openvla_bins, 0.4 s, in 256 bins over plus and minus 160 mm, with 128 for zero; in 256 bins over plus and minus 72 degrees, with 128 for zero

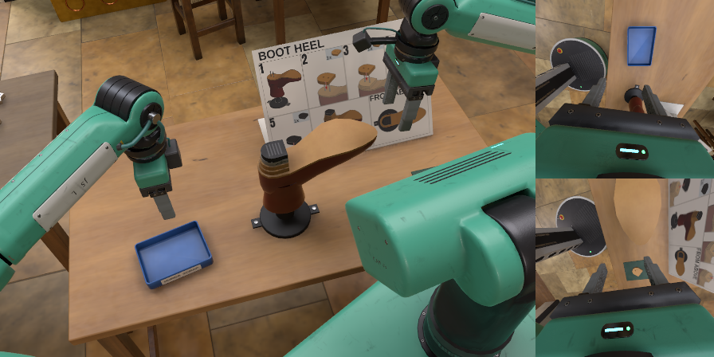R 237 -124 925, -3 69 72, -20 -71 67, 69. L -175 27 863, 8 61 79, -23 -76 61, 68. Camera 989, -7 -61 -79

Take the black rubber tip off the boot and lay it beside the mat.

121 125 123 133 130 122 159 128 128 128 128 128 128 157
